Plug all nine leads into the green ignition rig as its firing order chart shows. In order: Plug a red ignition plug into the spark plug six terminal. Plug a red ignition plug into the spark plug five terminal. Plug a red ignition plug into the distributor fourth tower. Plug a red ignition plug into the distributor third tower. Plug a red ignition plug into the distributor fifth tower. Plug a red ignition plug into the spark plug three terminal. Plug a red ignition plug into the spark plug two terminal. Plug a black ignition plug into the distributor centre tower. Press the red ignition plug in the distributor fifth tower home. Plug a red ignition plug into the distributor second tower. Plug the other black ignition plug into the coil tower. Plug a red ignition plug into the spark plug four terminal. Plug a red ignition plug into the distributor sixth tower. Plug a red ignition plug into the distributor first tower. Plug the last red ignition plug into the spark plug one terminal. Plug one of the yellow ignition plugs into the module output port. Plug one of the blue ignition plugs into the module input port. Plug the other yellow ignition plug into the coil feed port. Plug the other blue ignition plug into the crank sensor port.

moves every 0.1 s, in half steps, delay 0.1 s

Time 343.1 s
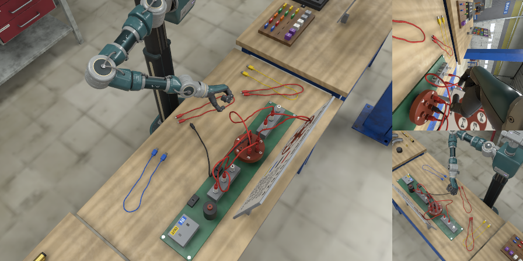C558 R519789461556571457562500579013t517528607i517566608m507544574r490540566l479539559e406716450

hold
hold
hold
B500499500
B499496500
B499491500
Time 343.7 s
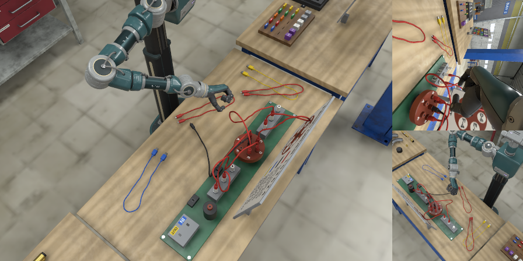C558 R519789460556571457561500579013t517528607i517566608m507544574r490540566l479539559e406716449

B498486500
B498482500
B497478500
B496474500
B496470500
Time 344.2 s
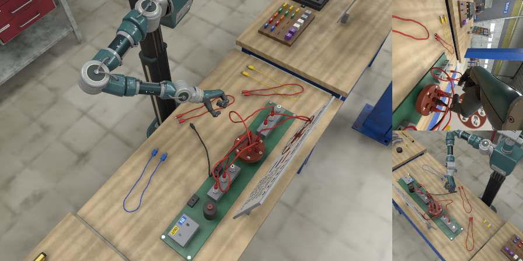C558 R512789452556571457562500579013t517528607i517566608m507544574r490540566l479539559e399716441

B496466500
B495463500
B494460501
B494457501
B494455500
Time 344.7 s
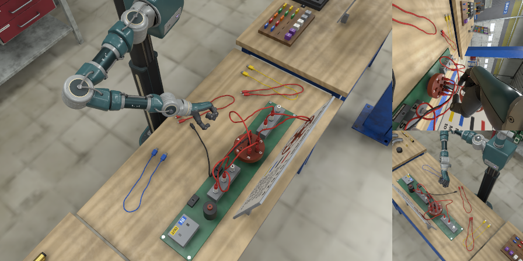C558 R500789436556571457561500579013t517528607i517566608m507544574r490540566l479539559e387716425

B494453500
B494452500
B493451500
B493450500
B493449501
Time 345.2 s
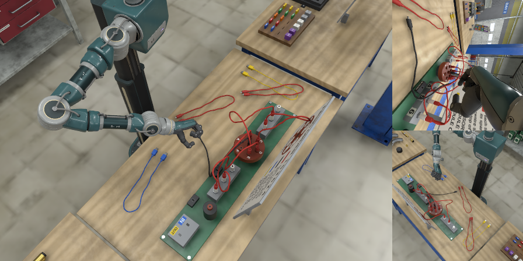C558 R485789417556571457561500579013t517528607i517566608m507544574r490540566l479539559e374716408

B493450501
B493451500
B494452500
B494453500
B494455500
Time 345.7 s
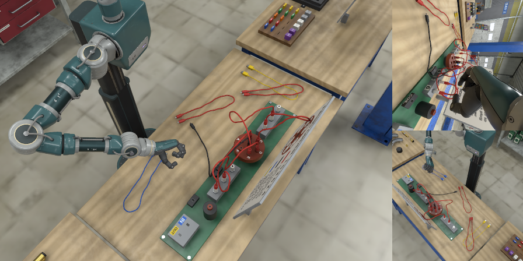C558 R467789393556571457561500579013t517528607i517566608m507544574r490540566l479539559e355716382

B494457500
B494460500
B495463500
B496466500
B496469501
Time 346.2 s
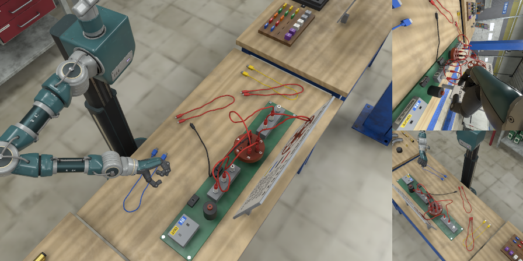C558 R454789376556571457561499579013t517528607i517566608m507544574r490540566l479539559e342716365

B496473501
B497478500
B498482500
B498487500
B499491500
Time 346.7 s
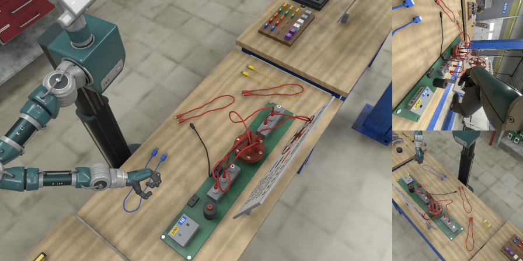C558 R447789367556571457561499579013t517528607i517566608m507544574r490540566l479539559e335716356

B499495500
hold
hold
hold
R500496504
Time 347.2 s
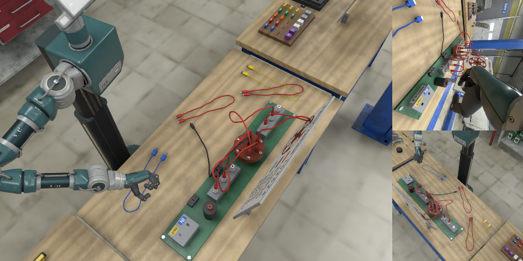C558 R447789366556571457561500579013t517528607i517566608m507544574r490540566l479539559e334716355

R500482504e498482500
R498464506e498464500
R500452506e496454502
R500450506e496456502
R500454504e496458502
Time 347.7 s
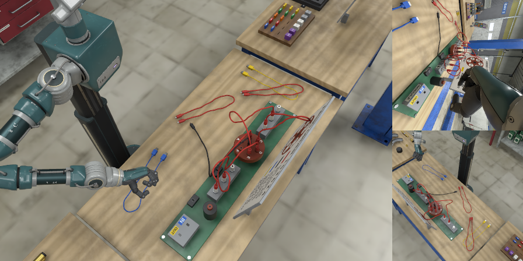C558 R447779366556571457561500579013t517528607i517566608m507544574r490540566l479539559e333708355

R500460504e498460500
R500464504e500460500
R500474506e504462498
hold
hold
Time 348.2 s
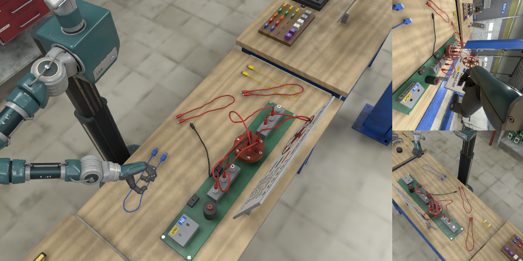C558 R447771366556571457561500579013t517528607i517566608m507544574r490540566l479539559e334698355

hold
hold
hold
R515498515504502504500
R531498527508506508500
R548500546515510513500
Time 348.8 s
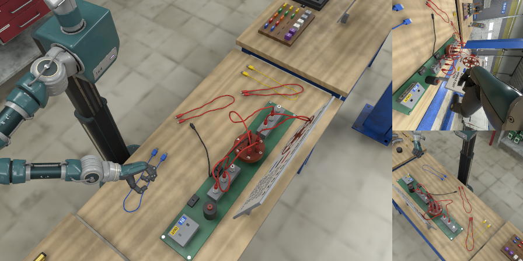C558 R447771367555572458562499579013t517527607i517566608m507544574r490540566l479539559e335699354

R557500563521512519500
R555500571523512521500
R552498574523512521500
R546498576525512523500e593516484
R544498580525510523500e594514488
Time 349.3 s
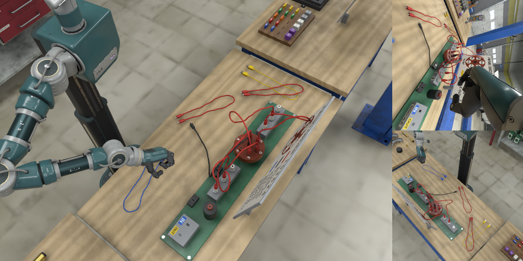C558 R461772383538587468570496571013t517527607i517566608m507544574r490540566l479539559e356706347

R542500582523510521500e592516494
R540500584523510521500e588516498
R536498582525510521500e584512504
R534500584525510521500
R530500585525510521500
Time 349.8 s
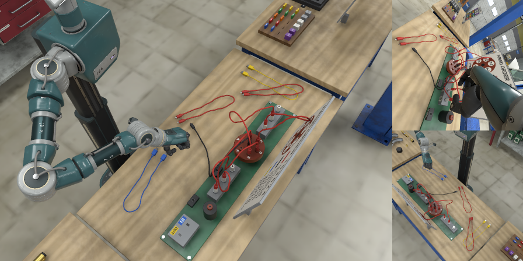C558 R471773405516598487577496563013t517527607i517566608m507544574r490540566l479539559e382710346

R528500587525510521500
R524500585525510519500
R520500587525510519500
R516500591525510519500e565518529
R515504595523510519500
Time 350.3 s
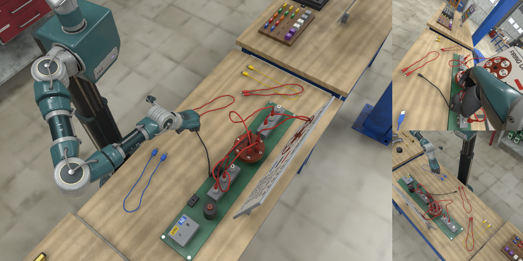C558 R478773428496599509583498555013t517527607i517566608m507544574r490540566l479539559e402716351

R513516596521508517500
R506534594519508517500
R500558580513506513500
R495580566508504510500
R494594552506504506500
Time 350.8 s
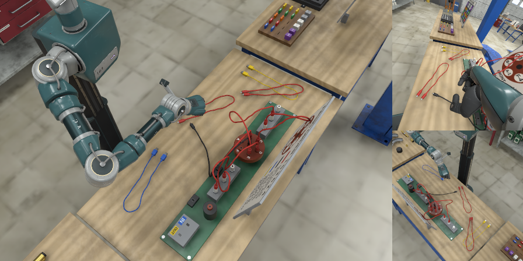C558 R480782455480594528587504548013t517527607i517566608m507544574r490540566l479539559e418729364

R494598540504502504500e506556536
R492600532500502502500e504550536
R491602528498502502500
R491606522
R491604516
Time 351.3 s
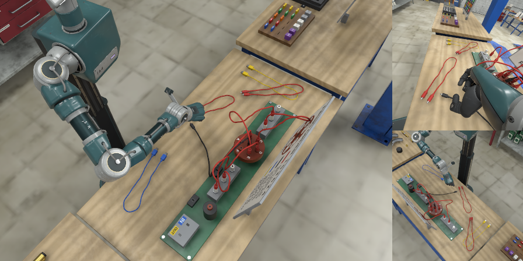C558 R478809464477592531588506547013t517527607i517566608m507544574r490540566l479539559e419744375

R490592510500500500500
R494576504
R496558502498500500500
R496542502
R498526504e506504510
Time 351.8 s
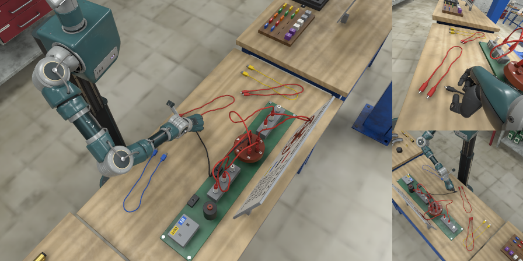C558 R477830466476592530588507547013t517527607i517566608m507544574r490540566l479539559e418752381

R498516502
hold
R500502502
hold
hold
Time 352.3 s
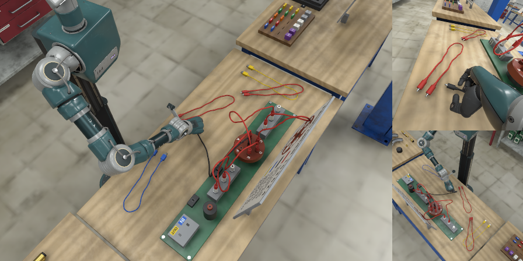C558 R477834466476592530588507547013t517527607i517566608m507544574r490540566l479539559e418752382

R498500502
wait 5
R498498500
hold
hold
hold
R517516511502502502500
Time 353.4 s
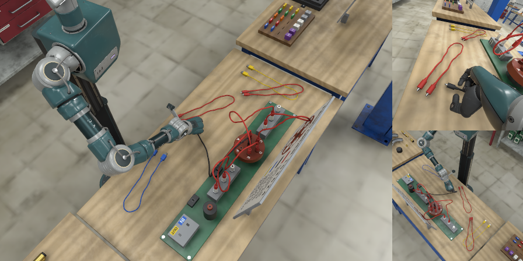C558 R476833466476592530588507547013t517527607i517566608m507544574r490540566l479539559e418752382

R529532519504504502500
R523536517
R506534508
R500526502
R498518502
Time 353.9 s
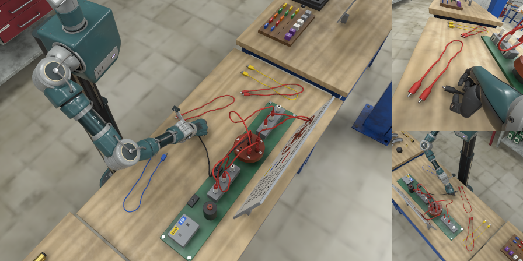C558 R481842468476591533589507546013t517527607i517566608m507544574r490540566l479539559e422755389

R498512502
R498506502
hold
hold
R498502504t500503500i500497500
Rt500505500i500495500
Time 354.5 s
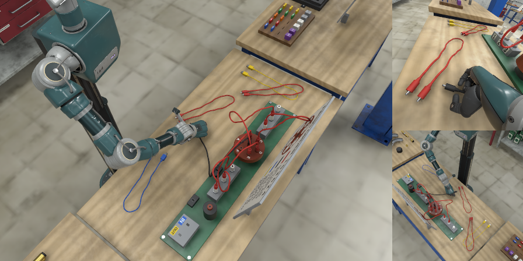C558 R481844468476591533589507545012t517528607i517566608m507544574r490540566l479539559e422755390

R498502504
Ri500495501
Rt500502500i500495501
Ri500495500
Rt500502500i500495500
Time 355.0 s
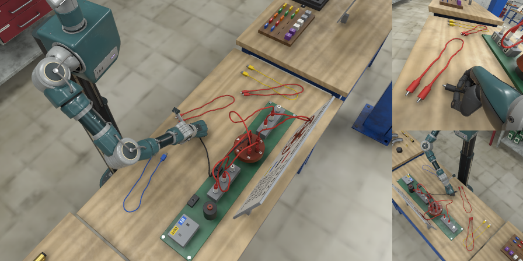C558 R481844469476591533589507545003t517533607i518559608m507544574r490540566l479539559e422756390

Rt500503500i500495500
Rt500503500i500495500
Rt501502498i501497498
Rt501511493i502490493m500500497r500501498l500501498
Rt503518489i504484489r500500497
